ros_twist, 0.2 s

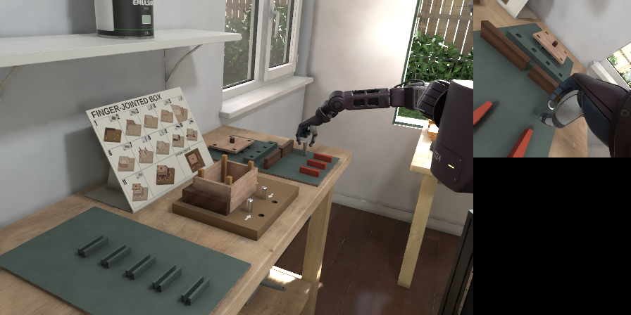R 320 -595 64, 0 0 -100, 88 -48 0, 19, tips 13 17 104, 13 61 105, 6 36 63, -8 34 55, -18 33 50. Base. Camera 614 817 549, -2 -93 -37, -100 0 5

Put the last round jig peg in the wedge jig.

twist: {linear: {x: 0.000, y: 0.000, z: 0.000}, angular: {x: 0.00, y: 0.00, z: 0.00}}
gripper: {position: 0.011}
thumb: {thumb_x: -0.001, thumb_y: 0.026, thumb_z: 0.000}
index: {index_x: 0.000, index_y: -0.024, index_z: 0.000}
middle: {middle_x: 0.000, middle_y: 0.000, middle_z: 0.000}
ring: {ring_x: 0.000, ring_y: 0.000, ring_z: 0.000}
little: {little_x: 0.000, little_y: 0.000, little_z: 0.000}
cmd_vel: {linear: {x: 0.000, y: 0.000}, angular: {z: 0.00}}
